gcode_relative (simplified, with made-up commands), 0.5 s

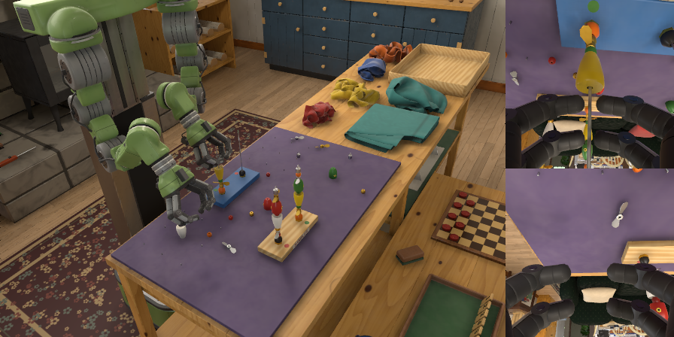R 533 -272 954, 62 0 -78, 0 100 0, 31, tips 19 -23 130, 18 23 131, -18 23 131, -18 -23 131. L 420 -46 953, 63 4 -78, -7 100 0, 9, tips 19 13 131, 18 -13 131, -18 -12 130, -18 12 131. Base. Camera 1180 -847 1679, -52 64 -57, 81 59 -7

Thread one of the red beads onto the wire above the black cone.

T1 G91 G1 X-0.3 Y0.1 Z0.2 A0.0 B0.0 C0.0 S30.4
T2 G91 G1 X-22.5 Y6.7 Z44.5 A0.0 B-0.1 C-1.3 S25.8
T2 M100 (thumb) 0.0 3.0 0.3
T2 M100 (index) 0.0 -2.7 0.0
T2 M100 (middle) 0.0 -3.3 0.0
T2 M100 (ring) 0.0 3.3 0.0
